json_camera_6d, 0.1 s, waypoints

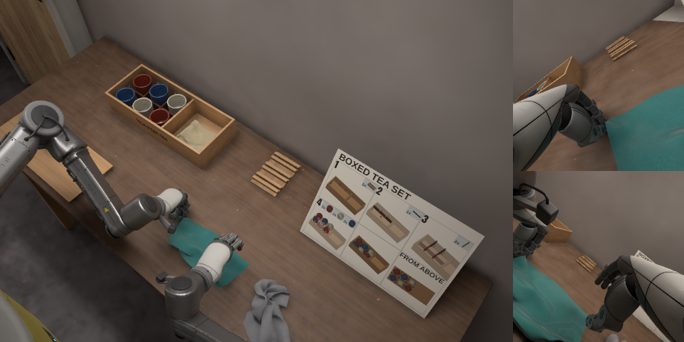R -87 234 1294, 24 24 94, 44 -89 12, 59, tips 12 13 134, 25 88 135, 6 89 135, -11 89 131. L -234 138 1461, 4 54 84, -44 76 -47, 0, tips 18 -44 132, 24 -60 135, 6 -60 135, -11 -55 132. Base. Camera 1300, -2 -56 -83
{"right": {"position": [-0.087, 0.234, 1.294], "rotation": [-0.865, -0.389, 0.317, 0.443, -0.889, 0.117], "gripper": 0.059, "thumb": [0.012, 0.013, 0.134], "index": [0.025, 0.088, 0.135], "middle": [0.006, 0.089, 0.135], "ring": [-0.011, 0.089, 0.131]}, "left": {"position": [-0.234, 0.138, 1.461], "rotation": [0.896, 0.356, -0.265, -0.442, 0.764, -0.470], "gripper": 0.000, "thumb": [0.018, -0.044, 0.132], "index": [0.024, -0.060, 0.135], "middle": [0.006, -0.060, 0.135], "ring": [-0.011, -0.055, 0.132]}, "base": [0.000, 0.000, 0.000]}

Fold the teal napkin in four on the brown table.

{"right": {"position": [-0.080, 0.231, 1.279], "rotation": [-0.856, -0.452, 0.250, 0.488, -0.866, 0.108], "gripper": 0.058, "thumb": [0.012, 0.013, 0.134], "index": [0.025, 0.088, 0.135], "middle": [0.006, 0.089, 0.135], "ring": [-0.011, 0.089, 0.131]}, "left": {"position": [-0.234, 0.120, 1.434], "rotation": [0.896, 0.356, -0.265, -0.442, 0.764, -0.469], "gripper": 0.000, "thumb": [0.018, -0.053, 0.130], "index": [0.023, -0.053, 0.133], "middle": [0.006, -0.056, 0.133], "ring": [-0.011, -0.055, 0.132]}, "base": [0.000, 0.000, 0.000]}
